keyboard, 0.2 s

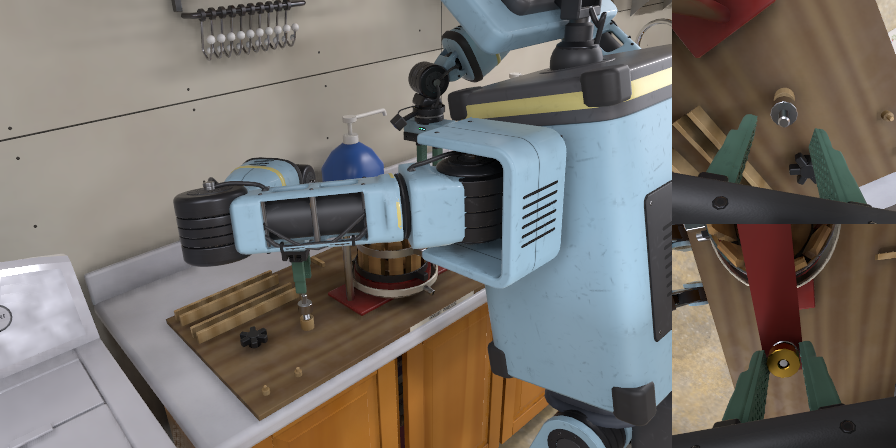R 182 430 1191, 1 100 0, -69 1 72, 28. L -108 552 952, 0 100 1, -12 1 -99, 48. Base. Camera 679, -3 42 91, 100 8 0

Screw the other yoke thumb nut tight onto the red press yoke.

R> q24 z13
